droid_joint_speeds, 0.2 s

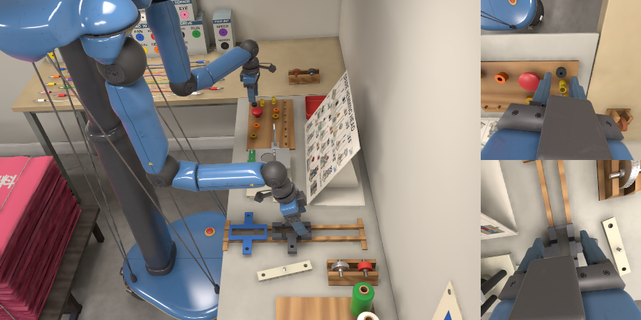R joints 3 -3 98 1 -75 -3, 492 -233 76, 34 0 -94, 0 -100 0, 74. L joints 44 -4 99 0 -95 125, 318 445 63, 0 -1 -100, 20 98 -1, 38. Torso joints 755. Base. Camera 453 -1087 1175, -10 71 -69, 99 6 -9

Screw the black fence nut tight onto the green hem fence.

[0.00, 0.00, 0.00, 0.00, 0.00, 0.00, 0.21, 0.00, 0.01, -0.27, 0.00, 0.26, -0.04, 0.60, 0.000, 0.000, 0.000, 0.00]
